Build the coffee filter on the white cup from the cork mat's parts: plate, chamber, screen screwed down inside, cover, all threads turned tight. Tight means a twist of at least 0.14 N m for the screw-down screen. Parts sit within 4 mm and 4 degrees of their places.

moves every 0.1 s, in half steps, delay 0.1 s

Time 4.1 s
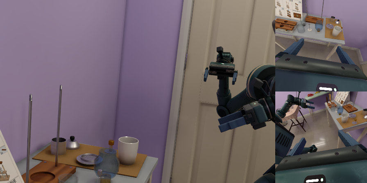C511 R594557629473540412405503530110e628603702 L569571506414548516523509597110e674570456

hold
B503502496
B510507485
B519514470
B529520456
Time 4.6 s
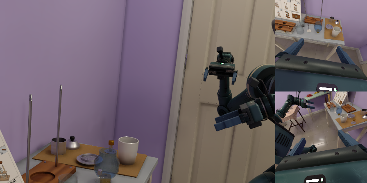C511 R594557629470539413406503533110e629603702 L565571507414548518526509596110e670570455

B537525444
B542528436
B545530431
B546530430
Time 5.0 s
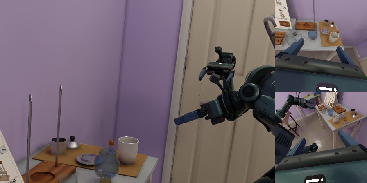C511 R587557629456540420413503549110e634603695 L537571513419548533542509590110e636570445

B544529433
B540526439
B534522448
B526517460
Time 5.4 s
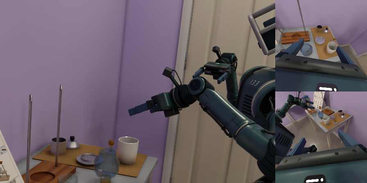C511 R579557630441540430424503565110e639603685 L508571527427548548559509580110e589570440

B516512474
B506505489
hold
hold
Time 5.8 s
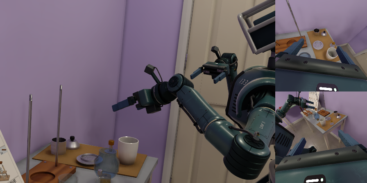C511 R577557631436540434429503570110e641603681 L499571533430548553564509576110e570570441

hold
hold
hold
L489516506
L476536514498500498500
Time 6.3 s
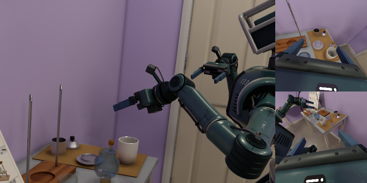C511 R577557631436540434429503570110e641603681 L499571533430548553564509576110e571570441

L460558524495502491500
L451572529490504484500
L446584532485506477500
L448588534482508475500
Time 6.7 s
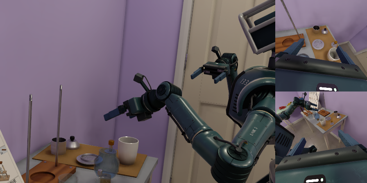C511 R577557631436540434429503570110e641603681 L491582537434554552566507575110e563581449

L450588535482508473500
L450588533482508473500
L453584529484508475500
L456580526487506480500
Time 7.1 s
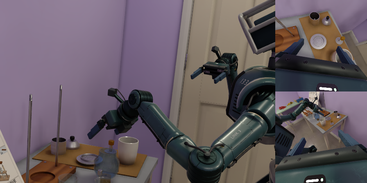C511 R577557631436540434429503570110e641603681 L479602544450573547571503570110e551589464

L469560519492502489500
L482540513497500495500
L491518505
L496506499
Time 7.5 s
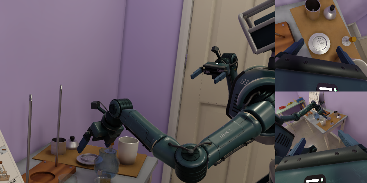C511 R577557631436540434429503570110e641603681 L472615549460581543574500568110e545591474

hold
hold
L497512504
L493524505
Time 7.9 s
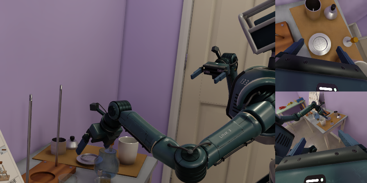C511 R577557631436540434429503570110e641603681 L471616549459580543573500568110e545592474

L491534507
L493536509
L493534507
L493524505500498500500
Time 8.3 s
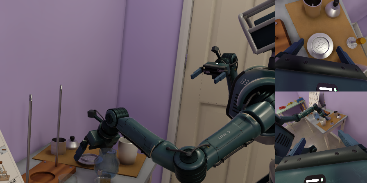C511 R577557631436540434429503570110e641603681 L469624551460581544573500568110e545594476

L497512504
hold
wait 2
L500500500500500500476
hold
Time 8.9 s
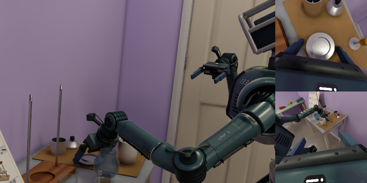C511 R577557631436540434429503570110e641603681 L469626551459580543573500569110e546595478

hold
hold
hold
hold
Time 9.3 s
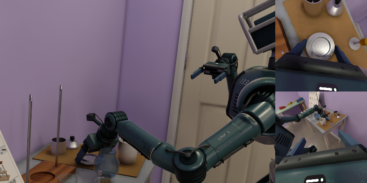C511 R577557631436540434429503570110e641603681 L469626551459580543573500569092e546595478

L500490500500500500493
L502474498
L509450495500498500500
L518430491500496500500
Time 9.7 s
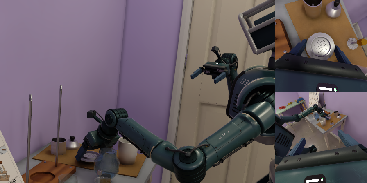C511 R577557631436540434429503570110e641603681 L469622551459580543573500569092e545594477

L533422481500494500500
L546424475500490500500
L555434470500490498500
L561446469500492498500
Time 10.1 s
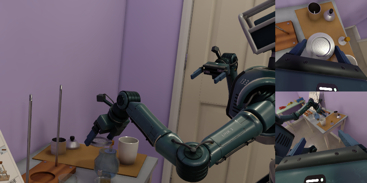C511 R577557631436540434429503570110e641603681 L478606547456580541568500573092e546589471

L555460472
L540476480498498500500
L524490488
L511496494500498498500
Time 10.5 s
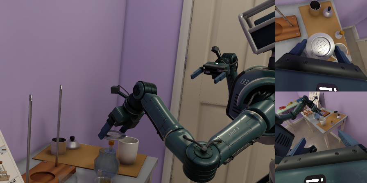C511 R577557631436540434429503570110e641603681 L488598542455581539566501575092e549585463

hold
L500500502500500500500
hold
L505502507
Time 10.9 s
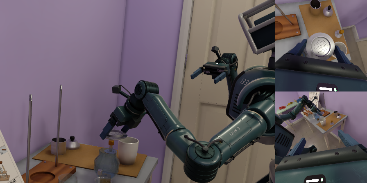C511 R577557631436540434429503570110e641603681 L489598541456581539566500575092e550585462

L515506519
L525508532
L532510541
L536512544
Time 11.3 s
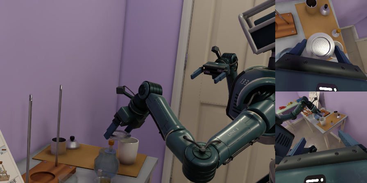C511 R577557631436540434429503570110e641603681 L493599546456581539566500575092e549586464

L537512546
L534512542
L527512533498500500500
L519516523
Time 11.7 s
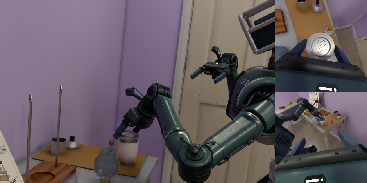C511 R577557631436540434429503570110e641603681 L500602556456581539566500575092e547589470

L508520511
L504522503
L500520498
L500514500
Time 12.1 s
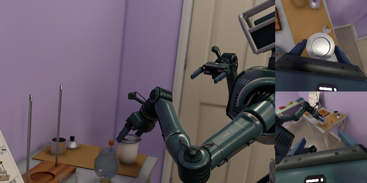C511 R577557631436540434429503570110e641603681 L502606558456581538566500575092e547592472

L500506500
hold
hold
L500502500498500500518
hold
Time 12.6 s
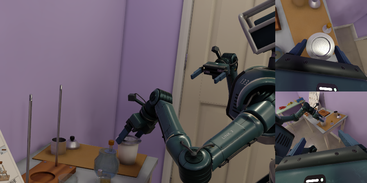C511 R577557631436540434429503570110e641603681 L502607558456581539566500575092e548592471

L500498500
L498494500
L494482501
L483470503
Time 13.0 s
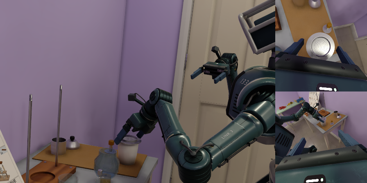C511 R577557631436540434429503570110e641603681 L502607558456581538566501575110e547592471

L455464505502494502500
L426470509503488505500
L405486512503482507500
L393500512505476507500
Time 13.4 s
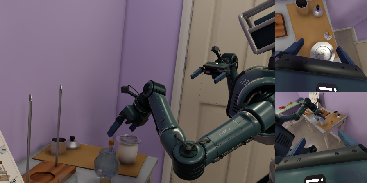C511 R577557631436540434429503570110e641603681 L493600559453580537562501578110e543589476

L391510511505474509500
L393518510504472511500
L395524510504472511500
L393526510506474511500
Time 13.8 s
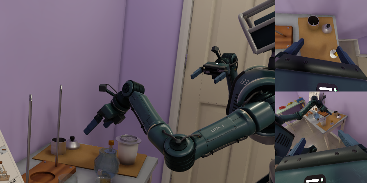C511 R577557631436540434429503570110e641603681 L469602561442576530547501589110e538589487

L399530511505478509500
L408528508503480507500
L430524507503488505500
L455516505501494504500
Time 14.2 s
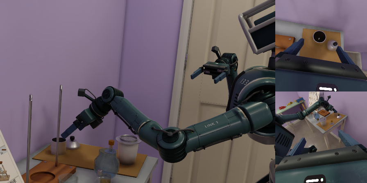C511 R577557631436540434429503570110e641603681 L447608563434572521531500595110e534587500

L477508503
hold
hold
hold
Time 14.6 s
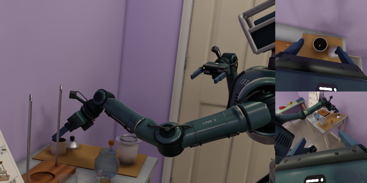C511 R577557631436540434429503570110e641603681 L441610564432571520528500596110e533586504

hold
L494516501500500500466
L488532502
L485542506
L483544507
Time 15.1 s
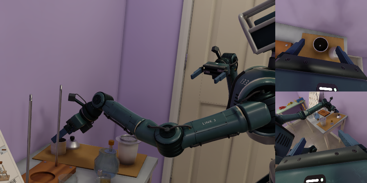C511 R577557631436540434429503570110e641603681 L440613564432571520528500596100e533587505

L485538506
L488530502
L494516501500500498500
hold
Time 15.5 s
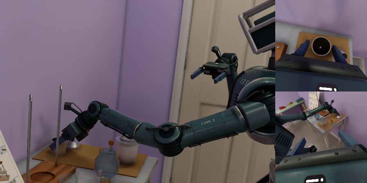C511 R577557631436540434429503570110e641603681 L436621565432571520528500596076e534588510

hold
hold
L500500500500500500472
hold
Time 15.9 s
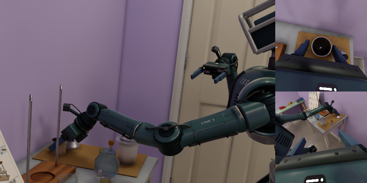C511 R577557631436540434429503570110e641603681 L436622565433571520528499596076e533587510

hold
hold
hold
hold
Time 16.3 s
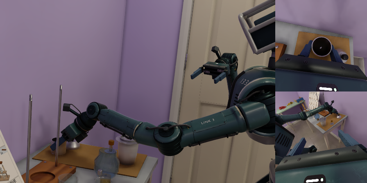C511 R577557631436540434429503570110e641603681 L436622565433571520528499596055e533587510

L502498500500500500492
L514484498
L531468497
L553454496500504500500
L576448496500506500500
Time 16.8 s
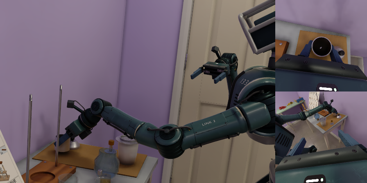C511 R577557631436540434429503570110e641603681 L441617565433571520528499596055e534588507

L590446494500508500500
L596446495500510500500
L598448495500512498500
L598452493500512498500e515506458
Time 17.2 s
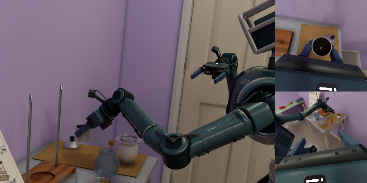C511 R577557631436540434429503570110e641603681 L461605564434571525535500594055e537591493

L598454493500512498500
L600456493500512500500
L602460496500512500500
L602466494498510498500
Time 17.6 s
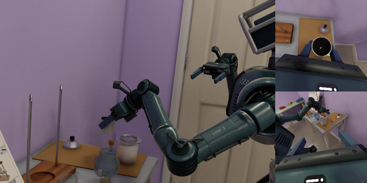C511 R577557631436540434429503570110e641603681 L483595563436571531543500590055e540591484

L598474493500510498500
L588486493500508498500
L563502498
L535516499
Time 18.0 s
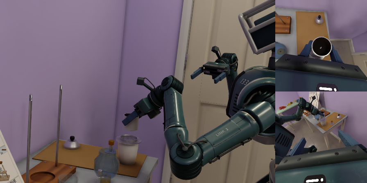C511 R577557631436540434429503570110e641603681 L503591561439571535549500587055e542591479

L514514500
hold
hold
L500500500
L498500498
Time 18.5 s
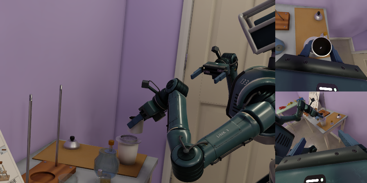C511 R577557631436540434429503570110e641603681 L506593561439572534549499587055e544593478

L489504492
L478510486500500502500
L476516486
L480520487
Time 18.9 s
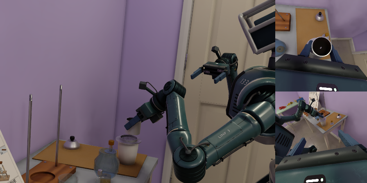C511 R577557631436540434429503570110e641603681 L503595559439571534549500587055e545593476

L489520492
L496518497
L500518500
L500516500
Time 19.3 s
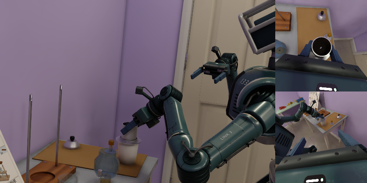C511 R577557631436540434429503570110e641603681 L501599558439571534549500587055e547594473

L500510500
hold
hold
R480504501500500500470 L500502500500500500521
R458508498
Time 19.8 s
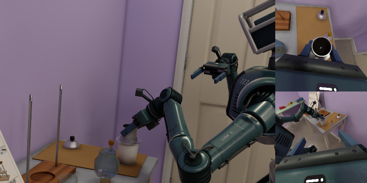C511 R577557631436540434429503570110e641603681 L501600558438571535549500587055e548594473

R438518482 L500500500
R426530466497502504500 L500496500
R422538452495502505500 L500482502
R424542442495504507500 L497462504498500498500
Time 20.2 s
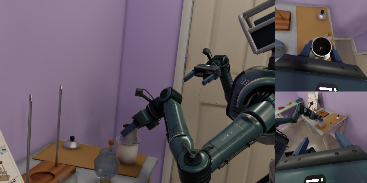C511 R565561627436539434429503570083e639601683 L501600558439571534549500587060e548594473

R429544436495504509500e465526480 L493440509493502491500
R433544433492504511500e459542465 L489426517487506482500
R436544431490504511500e458550455 L481434529482508475500
R438546430490506511500e458554445 L474454540480510471500e444422572
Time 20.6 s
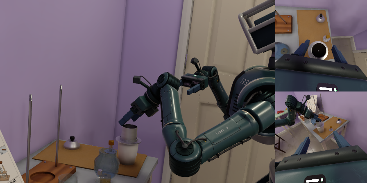C511 R549571614433532433430502571080e631606679 L499588560444577532550501586076e540588481

R440546428492506511500e462558433 L470486548480510471500e457420558
R441546424492504513500 L468512548480508473500e469430556
R443546426492504511500 L469536544480508473500e479450557
R445548425492504511500 L472548538480508471500
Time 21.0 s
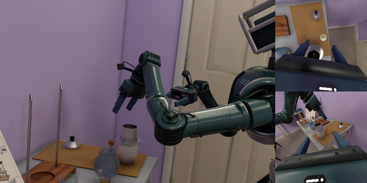C511 R536580598428522434432500574080e623618665 L493584570465591522557502582076e530572495

R445548423493504509500 L477560531480508471500
R447548423493504509500 L484570526480508473500
R450546428495504507500 L489578521482508475500
R456544432495502505500 L492580515485506477500
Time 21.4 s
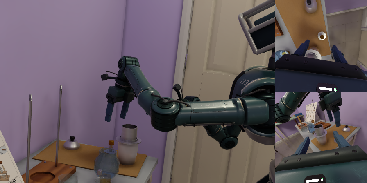C511 R525591581425513435434500575080e619627648 L488597577488599509562501578076e528568510

R466534446 L495566507490504484500
R479522466 L498546502
R490510484 L500524500
L500508500500500500500
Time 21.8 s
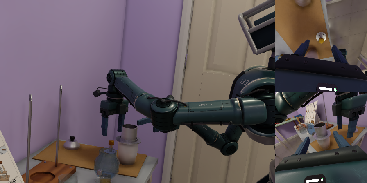C511 R517598570424509435435500576080e616629637 L487611579500600501565499576076e529571518

hold
R500500500
L500502500500500500460
L498516500
